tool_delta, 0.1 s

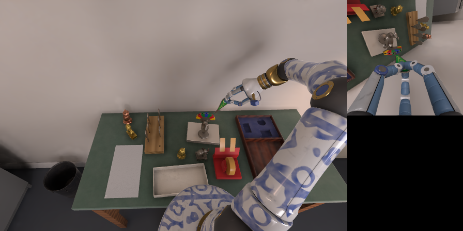R 242 541 549, -67 73 13, -52 -59 62, 0, tips 0 -6 146, 6 2 145, -9 6 147. Base. Head -2 50. Camera 825, 0 76 64, 100 0 0

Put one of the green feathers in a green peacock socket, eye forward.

R476507515498503496516t500518489i479489483m525485482
